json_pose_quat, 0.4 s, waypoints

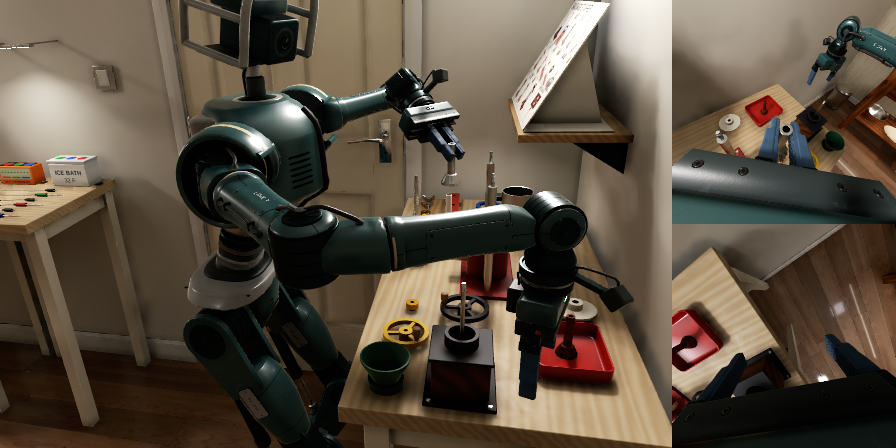R 554 -382 163, 0 0 -100, -30 -95 0, 110. L 420 18 344, 56 -64 -53, -76 -65 -1, 14. Base. Camera 456 -1024 633, -24 89 -38, 97 24 -6
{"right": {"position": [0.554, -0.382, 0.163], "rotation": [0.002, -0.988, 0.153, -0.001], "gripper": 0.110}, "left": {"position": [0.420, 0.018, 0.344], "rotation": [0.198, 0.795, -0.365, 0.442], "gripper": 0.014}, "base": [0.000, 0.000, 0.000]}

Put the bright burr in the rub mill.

{"left": {"position": [0.417, -0.128, 0.316], "rotation": [0.199, 0.794, -0.367, 0.441], "gripper": 0.000}}
